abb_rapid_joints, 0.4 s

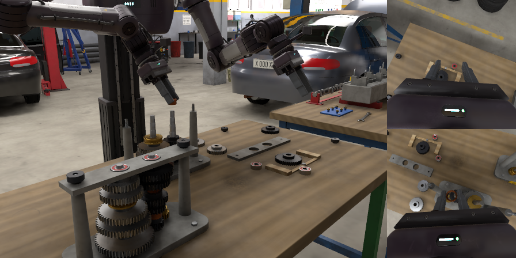R joints 63 41 -95 132 -51 -54 -60, 358 -11 218, 46 33 -82, 59 -81 0, 26. L joints 13 19 -11 103 11 -84 -150, 593 303 245, 50 27 -82, 47 -88 0, 53. Torso joints 859. Base. Camera 1292 -513 439, -82 50 -29, 53 85 -1
T_ROB_R: MoveAbsJ [63.3,41.4,-95.1,131.5,-51.2,-54.3,-60.3], vmax, fine, tool0;
T_ROB_R: g_MoveTo 26.2;
T_ROB_L: MoveAbsJ [12.7,18.9,-11.3,102.6,10.6,-84.4,-149.9], vmax, fine, tool0;
T_ROB_L: g_MoveTo 52.7;
Set_torso [858.8];
Set_base [0.0,0.0,0.0];

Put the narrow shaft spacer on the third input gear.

T_ROB_R: MoveAbsJ [61.4,37.2,-91.3,129.1,-63.2,-58.7,-44.4], vmax, fine, tool0;
T_ROB_R: g_MoveTo 0.0;
T_ROB_L: MoveAbsJ [12.7,19.0,-11.3,102.7,10.6,-84.4,-149.9], vmax, fine, tool0;
Set_base [-0.1,0.1,0.0];
